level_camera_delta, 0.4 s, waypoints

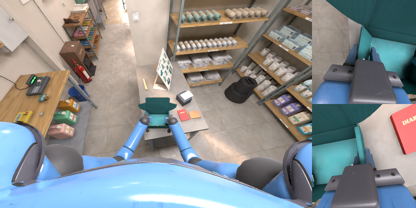R 124 905 414, 0 86 51, 100 0 0, 13. L -84 889 419, 0 85 53, 100 0 0, 40. Base. Camera 929, 0 84 54, 100 0 0

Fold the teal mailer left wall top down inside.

R501507501503500500491 L493512499499500499460 B500500500
